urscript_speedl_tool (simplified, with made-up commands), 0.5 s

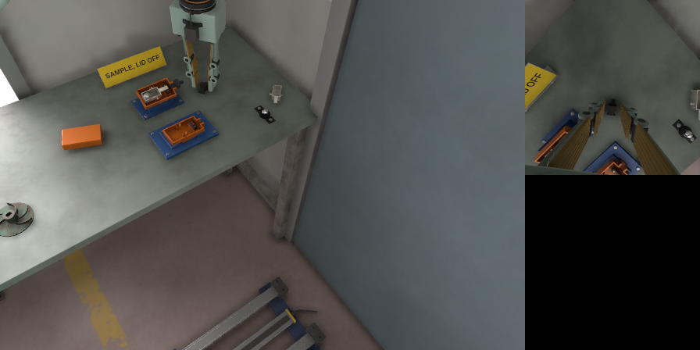R -128 798 915, 0 100 -1, 96 0 -28, 38. Camera 835, 5 81 59, 100 -6 0

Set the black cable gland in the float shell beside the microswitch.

speedl(in_tool([0.000, 0.000, 0.001, -0.01, 0.01, 0.00]), a=5)
rq_move(255)
